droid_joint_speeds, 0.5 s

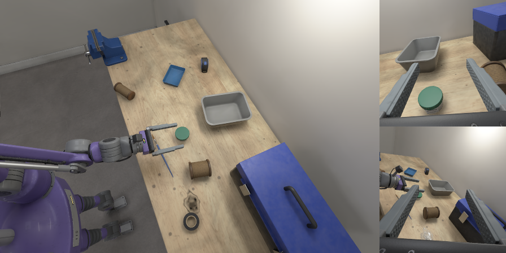R joints 46 -12 95 85 94 70, 397 -248 397, 66 74 -15, 74 -61 28, 80. L joints -11 14 141 140 -9 36, 589 79 152, 98 -9 -20, -11 -99 -7, 80. Torso joints 327. Camera 507 -172 797, 20 38 -90, 91 -40 3

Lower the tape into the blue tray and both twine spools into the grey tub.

[0.00, 0.00, 0.00, 0.00, 0.00, 0.00, 0.00, -0.33, 0.15, -0.39, 0.51, -0.68, -0.52, 0.00, 0.000]
